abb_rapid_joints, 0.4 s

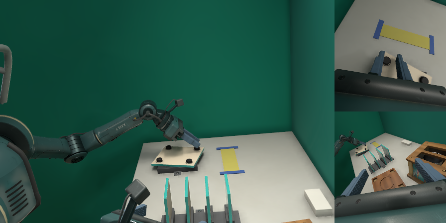R joints 23 45 31 114 -81 89 -20, 435 -337 232, 63 72 -29, 74 -67 -5, 110. L joints 47 46 -23 80 -124 65 -2, 656 390 57, 73 -15 -67, -19 -98 1, 28. Torso joints 248. Base. Camera 358 -950 625, 15 94 -31, 98 -19 -11
T_ROB_R: MoveAbsJ [22.8,45.4,30.9,113.5,-80.9,88.6,-20.4], vmax, fine, tool0;
T_ROB_R: g_MoveTo 110.0;
T_ROB_L: MoveAbsJ [47.3,46.3,-23.0,79.9,-124.4,65.1,-2.1], vmax, fine, tool0;
T_ROB_L: g_MoveTo 27.7;
Set_torso [248.4];
Set_base [0.0,0.0,0.0];

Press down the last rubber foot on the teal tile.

T_ROB_L: MoveAbsJ [45.8,46.2,-23.4,82.5,-125.6,65.0,0.3], vmax, fine, tool0;
Set_base [-0.1,0.1,0.0];
